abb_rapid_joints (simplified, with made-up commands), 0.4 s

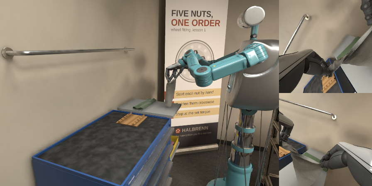R joints 60 32 -63 113 27 -67 79, 523 -33 1201, 23 44 -87, 97 0 25, 0, tips 14 44 125, 23 51 126, 7 52 127. L joints 64 30 -59 111 23 -101 55, 526 162 1204, 17 20 -96, -98 -3 -18, 0, tips 16 -44 125, 22 -51 126, 4 -42 123. Torso joints 491. Base. Camera 181 1424 1439, 40 -88 -24, -91 -42 -1
T_ROB_R: MoveAbsJ [60.1,31.5,-62.7,112.6,26.7,-67.5,79.0], v10, fine, tool0;
T_ROB_R: g_MoveTo 0.0;
T_ROB_R: Set_thumb [14.3,43.9,125.0];
T_ROB_R: Set_index [22.5,51.1,125.9];
T_ROB_R: Set_middle [7.1,52.0,126.9];
T_ROB_L: MoveAbsJ [63.7,30.3,-59.0,111.2,22.6,-100.9,54.6], v10, fine, tool0;
T_ROB_L: g_MoveTo 0.0;
T_ROB_L: Set_thumb [15.8,-44.1,125.2];
T_ROB_L: Set_index [22.5,-51.5,126.1];
T_ROB_L: Set_middle [3.7,-42.1,123.0];
Set_torso [491.2];
Set_base [0.0,0.0,0.0];

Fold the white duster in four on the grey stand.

T_ROB_R: MoveAbsJ [62.3,32.5,-60.3,110.8,34.7,-66.6,76.0], v50, fine, tool0;
T_ROB_R: Set_thumb [18.4,73.4,111.5];
T_ROB_R: Set_index [18.4,29.9,115.5];
T_ROB_R: Set_middle [4.8,40.7,120.6];
T_ROB_L: MoveAbsJ [66.8,28.7,-59.3,110.3,24.0,-104.2,51.5], v50, fine, tool0;
T_ROB_L: Set_thumb [18.4,-74.8,111.2];
T_ROB_L: Set_index [18.3,-29.2,115.6];
T_ROB_L: Set_middle [4.9,-38.0,120.9];
